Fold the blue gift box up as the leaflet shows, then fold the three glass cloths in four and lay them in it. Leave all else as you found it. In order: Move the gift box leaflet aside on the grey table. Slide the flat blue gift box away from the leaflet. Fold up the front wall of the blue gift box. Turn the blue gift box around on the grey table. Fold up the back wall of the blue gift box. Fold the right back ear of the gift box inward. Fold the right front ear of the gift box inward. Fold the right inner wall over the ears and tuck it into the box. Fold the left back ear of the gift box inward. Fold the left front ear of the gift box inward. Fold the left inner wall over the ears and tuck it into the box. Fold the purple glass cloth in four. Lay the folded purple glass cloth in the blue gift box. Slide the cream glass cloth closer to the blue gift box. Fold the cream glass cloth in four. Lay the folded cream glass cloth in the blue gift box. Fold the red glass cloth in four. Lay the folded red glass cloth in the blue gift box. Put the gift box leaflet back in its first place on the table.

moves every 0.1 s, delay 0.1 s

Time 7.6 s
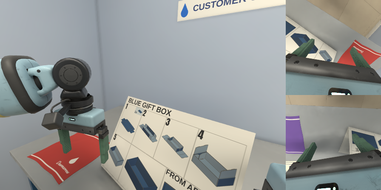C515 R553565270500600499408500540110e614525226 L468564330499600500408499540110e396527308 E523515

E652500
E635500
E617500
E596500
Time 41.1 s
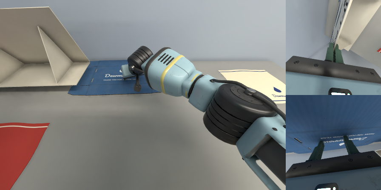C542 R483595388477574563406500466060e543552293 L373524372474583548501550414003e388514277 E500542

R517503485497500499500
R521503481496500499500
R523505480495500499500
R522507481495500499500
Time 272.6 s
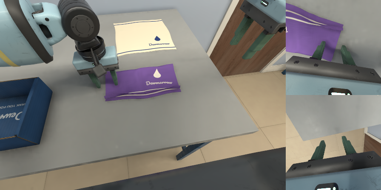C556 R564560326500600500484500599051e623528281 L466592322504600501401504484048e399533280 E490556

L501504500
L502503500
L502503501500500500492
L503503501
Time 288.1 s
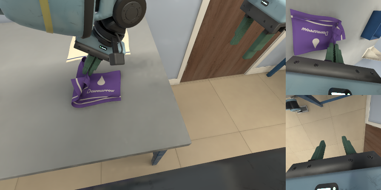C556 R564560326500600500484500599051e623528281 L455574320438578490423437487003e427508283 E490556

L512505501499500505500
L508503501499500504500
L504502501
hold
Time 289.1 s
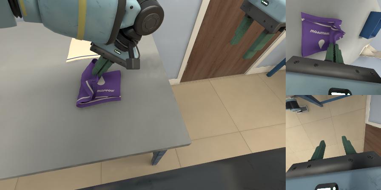C556 R564560326500600500484500599051e623528281 L460576321433574489427432488003e438511284 E490556

L510509502500500501500
L511509501
L510509501
L509510502e508512503
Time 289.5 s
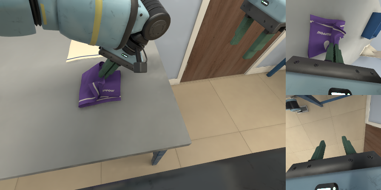C556 R564560326500600500484500599051e623528281 L464579322433573489428432488003e442515285 E490556

L509511502500500501500e506518504
L508512501e503521505
L506511501e502520504
L505509501e502517503
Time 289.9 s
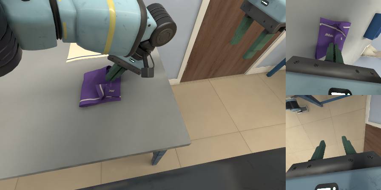C556 R564560326500600500484500599051e623528281 L468584322432572489429431488003e445522287 E490556

L504506500500500501500
hold
L500502500
hold
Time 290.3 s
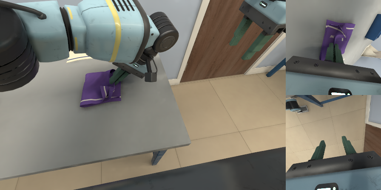C556 R564561326500600500484500599051e623528281 L470588322431572488429430488003e446528288 E490556

hold
hold
L500499500500500500511
hold
hold
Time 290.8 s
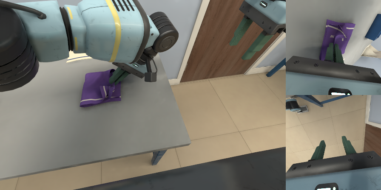C556 R564561326500600500484500599051e623528281 L470588323431572489429430488009e446528288 E490556

hold
L500499500500500500512
hold
L500498500500500500510
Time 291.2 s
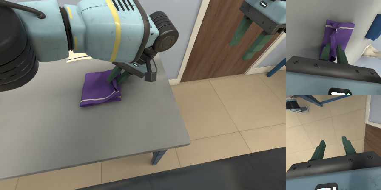C556 R564561326500600500484500599051e623528281 L470588323431572489429430488026e446527288 E490556

L500498500
L500498500
hold
L500499500
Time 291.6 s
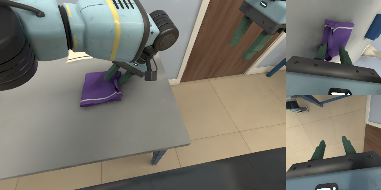C556 R564561326500600500484500599051e623528281 L470587323431572489429430488036e446527288 E490556

hold
hold
hold
L503500501501500497500
L507499501501500494503e498493499
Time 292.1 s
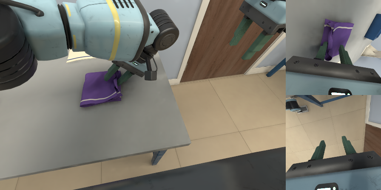C556 R564561326500600500484500599051e623528281 L470587323432572489429431488036e445527288 E490556

L511498502501500491500e498488498
L514497502502500488504e496485497
L512493502502500487500e490486498
L508487502502500487500
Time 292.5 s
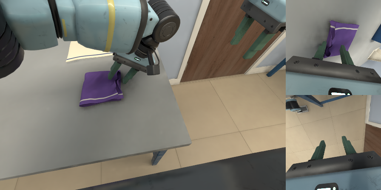C556 R564560326500600500484500599051e623528281 L475584323443582491419443487042e444521287 E490556

L504483501503500488500
L501481500503500488505
L495481499502500488500
L489486498501500489500
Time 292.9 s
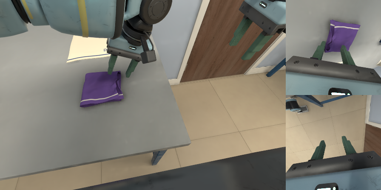C556 R564561326500600500484500599051e623528281 L476578324460591494410459485047e436517286 E490556

L484491497502500490500
L481495496502500491500
L479496496501499492500e467495491
L479496496501499492503
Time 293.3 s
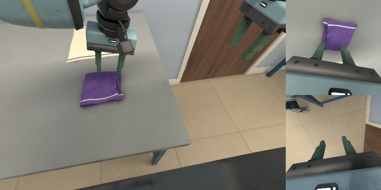C556 R564561326500600500484500599051e623528281 L469575322474596496405474484047e420514284 E490556

L480496496501500492500
L480496496501500492500
L479497496501500492500
L479498496502500492500
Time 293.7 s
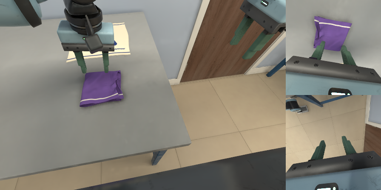C556 R564560326500600500484500599051e623528281 L460572320486599498402486484050e406513279 E490556

L480501496502500493500
L480504496501500493500
L480506496501500493500
L480507496501500494500e477506485
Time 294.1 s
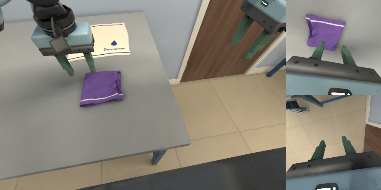C556 R564560326500600500484500599051e623528281 L451573318498600500401498484050e392516273 E490556

L484505496501500495500
L490503497500500497500
L495502499500500499500
hold
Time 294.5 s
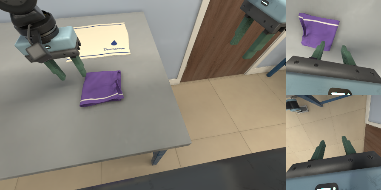C556 R564560326500600500484500599051e623528281 L445575317504600501401504484050e384519267 E490556

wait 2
L501504500500501500500
L502508501500502500497
L502513502500503500500
L503516502500503500500
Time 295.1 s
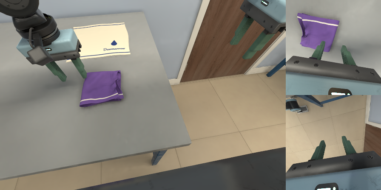C556 R564560326500600500484500599051e623528281 L445577317504600501401504485047e384520267 E490556

L503517501500503500500
L503517501
L502517501500502500500
L502516502
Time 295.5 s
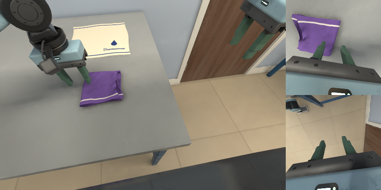C556 R564560326500600500484500599051e623528281 L447584318504600500401504489047e385524269 E490556

L501513501
L501508501e501500501
L500504500
L500501500
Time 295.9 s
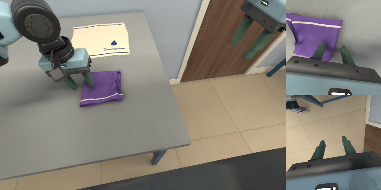C556 R564560326500600500484500599051e623528281 L447590318504600500401504491047e385526270 E490556

hold
hold
L500501500
L500502500
L500504500
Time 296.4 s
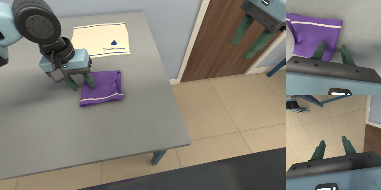C556 R564560326500600500484500599051e623528281 L447590318504600500401504491047e385525270 E490556

L500504500
L500504500
L501504500
L501504500
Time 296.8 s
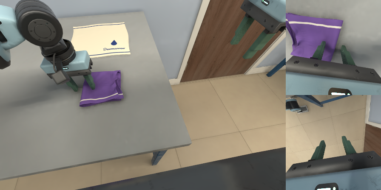C556 R564560326500600500484500599051e623528281 L447592318504600501401504491047e385526270 E490556

L502504500
L503504500500500500493
L504504500
L504504500500500500488
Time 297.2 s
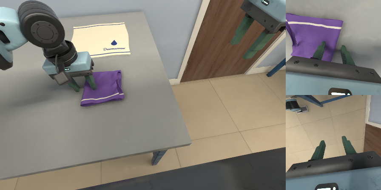C556 R564560326500600500484500599051e623528281 L448592318504600501401504491040e386527271 E490556

L503504500
L502504500499500500494
L503504500
L503504500500500501494
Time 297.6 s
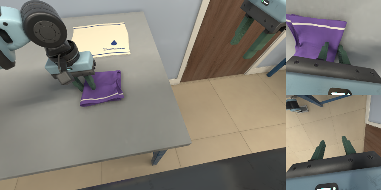C556 R564560326500600500484500599051e623528281 L450592318505600501401505490028e386527271 E490556

L503504500
L503504500499500500493
L503503500499500500500
L503504500500500500493
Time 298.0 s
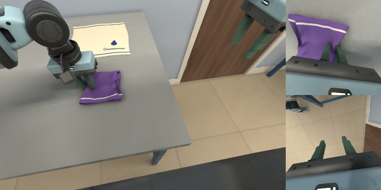C556 R564560326500600500484500599051e623528281 L451592319505600501401505490018e387527272 E490556

L504504500
L504504500499500500494
L504503500
L503503500500500501495
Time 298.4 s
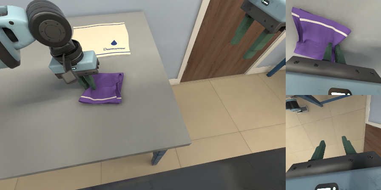C556 R564560326500600500484500599051e623528281 L452592319505600500401505490011e388527272 E490556

L502504500500500500495
L501504500500501500495
hold
hold
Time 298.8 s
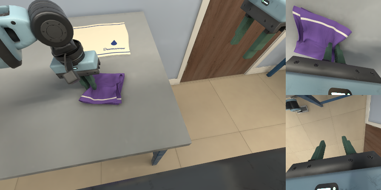C556 R564560326500600500484500599051e623528281 L453592319504600501401505491010e389527273 E490556

hold
hold
hold
L500503499
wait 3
L500498500
L500495500
L501490500499500500500
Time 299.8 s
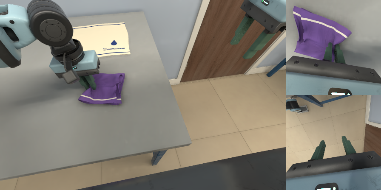C556 R564560326500600500484500599051e623528281 L453591319504600501401504491009e389527273 E490556

L503486500
L504484500500499501500
L505484501500499502500
L505485501
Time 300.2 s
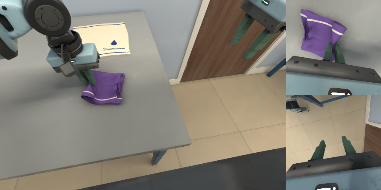C556 R564560326500600500484500599051e623528281 L454585319503600500401503490009e390524273 E490556

L506485500499500502500
L506485500499499502500
L506485500
L505485500500499501500e505489500
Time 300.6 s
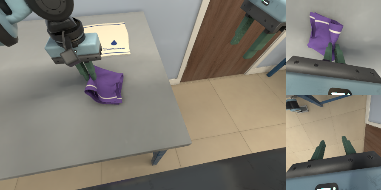C556 R564560326500600500484500599051e623528281 L457579319501600499401501489009e393521274 E490556

L504484500500499501500
L503484500
L503484499500498500500
L503484499
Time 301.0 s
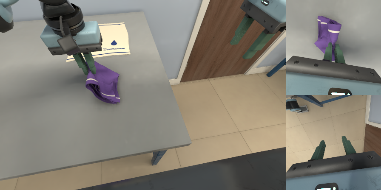C556 R564560326500600500484500599051e623528281 L458572319500600499401500487009e395517274 E490556

L503484499500499500500
L503484500500499500500
L503485500500498500500
L502488499
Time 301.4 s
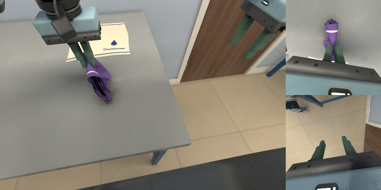C556 R564560326500600500484500599051e623528281 L460565319500600500401500485009e396514274 E490556

L501491499
hold
hold
hold
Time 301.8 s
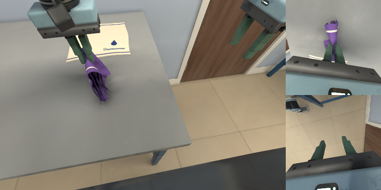C556 R564560326500600500484500599051e623528281 L460561318500600500401500484009e397512274 E490556

hold
hold
hold
hold
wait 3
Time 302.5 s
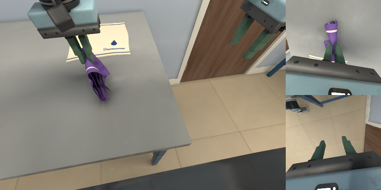C556 R564560326500600500484500599051e623528281 L460562318500600500401500484009e397512274 E490556

hold
E509498
E533493
E566486
E598479
E621474
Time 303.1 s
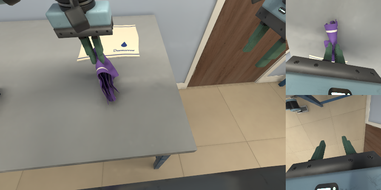C555 R575561317500600500495500600051e627528266 L470562322500600500400500496009e403512285 E497555

E631472
E625473
E605478
E572485
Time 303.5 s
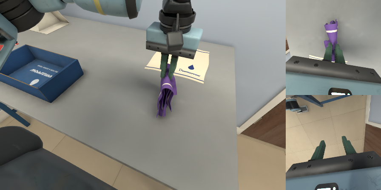C548 R607563263500600500547500588051e626530192 L520564321500600500412500547009e443515324 E528548

hold
hold
hold
hold
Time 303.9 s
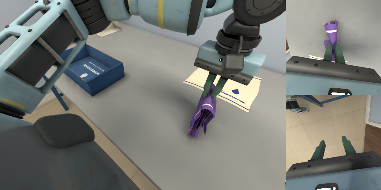C545 R611564235500600500567500574051e612531161 L541565312500600500426500567009e467516333 E542545

hold
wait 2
L494495504e492495501
L487490509
L481484514
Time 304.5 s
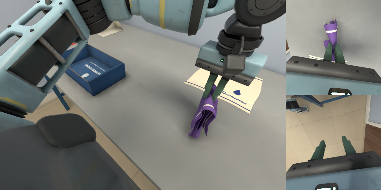C545 R611564234500600500568500574051e612531160 L540564312500600500427500568009e466515334 E542545

L476482518
L474480519
L474480518
L473482518501500501500e474493502
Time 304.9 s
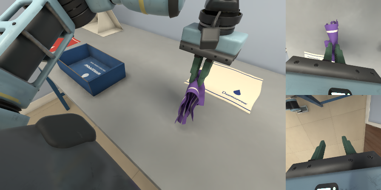C545 R611564234500600500568500574051e612531160 L531557319500600499426500568009e456513336 E542545

L472484519502499501500e473493501
L470488519503499502500e473498502
L468492519504500502500e473501502
L468494520504500502500e472501501
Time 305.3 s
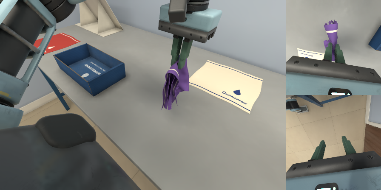C545 R611564234500600500568500574051e612531160 L518550328499600502426498567009e444511337 E542545

L467495520505500503500e472501500
L467495519505500503500e474503500
L468495519505500502500e472504499
L467495519505500502500e473504498
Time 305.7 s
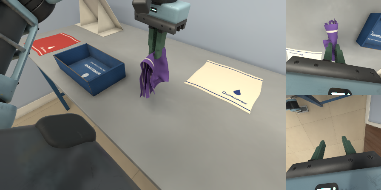C545 R611563234500600500568500574051e612531160 L504547336495600509426491567009e432512338 E542545

L467495519505499503500e474504497
L467495519504499503500
L467496519504500503500
L468496519504500502500
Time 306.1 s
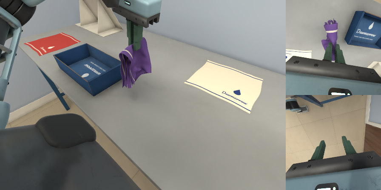C545 R611564234500600500568500574051e612531160 L489545345492598515426484566009e420514337 E542545

L468497520503500501500
L469499521502500501500
L469500522e477510494
L470501522e478508493
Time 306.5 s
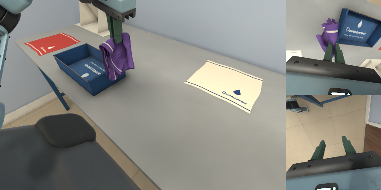C545 R611563234500600500568500574051e612531160 L475544354490598520427480565008e409519335 E542545

L470501521e479507492
L470501521e481506492
L470501522e483508493
L470503522500500500500e484509493
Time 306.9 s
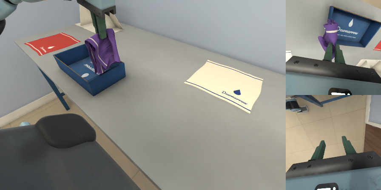C545 R611563234500600500568500574051e612531160 L462544363490598520427479565008e400522332 E542545

L471507521498500500500
L474513520496500499500
L476519519495500499500e491517498
L479522519494500498500e494518500
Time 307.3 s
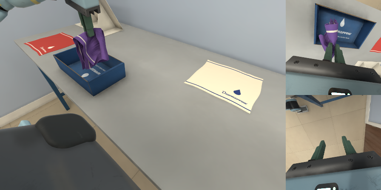C545 R611563234500600500568500574051e612531160 L449547373491598516427482566008e394527329 E542545

L481522518493500498500e496514500
L485518514495500499500
L490513509497500500500
L495506504498500500500
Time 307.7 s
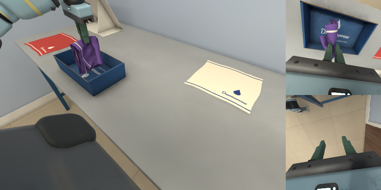C545 R611564234500600500568500574051e612531160 L441557380493600507426490567008e392533329 E542545

hold
L500500500
hold
hold
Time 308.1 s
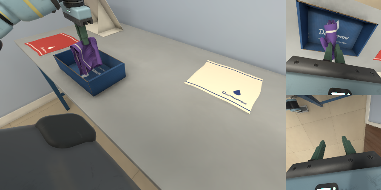C545 R611564234500600500568500574051e612531160 L440559382493600505426491567008e392533329 E542545

hold
hold
hold
hold
